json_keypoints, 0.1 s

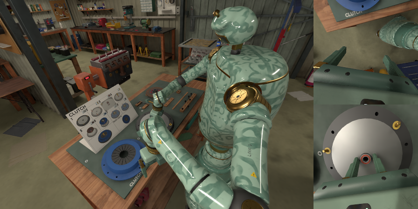R 441 -78 52, 23 -6 -97, -27 -96 0, 40. L 344 351 207, 0 1 -100, -79 -62 0, 110. Base. Camera 266 664 750, 16 -79 -59, -99 -15 -7
{"right": {"points": [413.3, -70.3, 168.7, 448.7, -49.0, 52.1, 432.4, -106.8, 52.1]}, "left": {"points": [344.7, 350.2, 326.7, 293.0, 310.8, 206.8, 395.4, 390.9, 206.7]}, "base": [0.0, 0.0, 0.000]}

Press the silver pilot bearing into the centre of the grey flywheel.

{"right": {"points": [414.0, -70.1, 168.2, 449.9, -45.9, 51.5, 432.0, -109.3, 51.5]}, "left": {"points": [344.5, 350.2, 326.9, 292.8, 310.8, 207.0, 395.2, 390.9, 206.9]}}
